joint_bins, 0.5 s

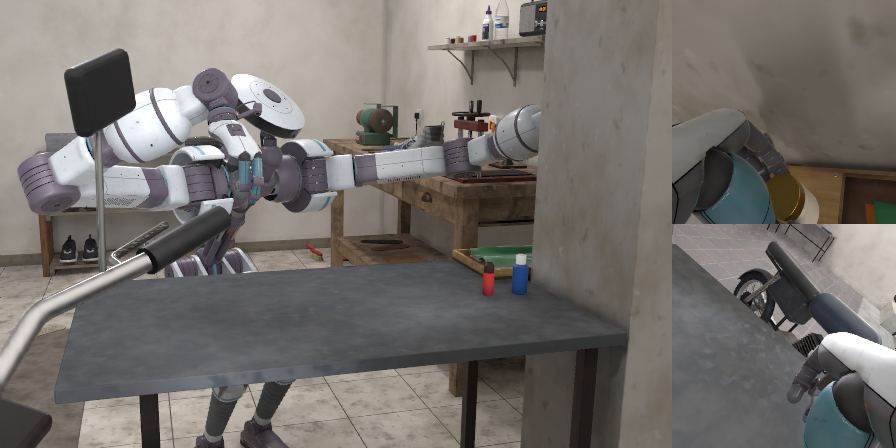R joints 152 72 -75 119 -99 97 -126, 673 -364 1035, 0 -1 -100, 98 -18 0, 36, tips 23 19 141, 23 97 142, 9 54 93. L joints 141 53 -77 66 71 -78 26, 963 515 971, -1 -1 -100, -97 -24 1, 42, tips 22 -30 153, 30 -93 155, 5 -90 154. Torso joints 175. Base. Camera 1997 -1156 1297, -77 60 -20, 62 79 0

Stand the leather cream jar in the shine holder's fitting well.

129 128 129 128 128 129 128 77 128 128 128 128 128 128 128 128 128 130 90 124 24 135 153 77 58 128 128 128 128 128 128 128 128 128 127 128 128 128
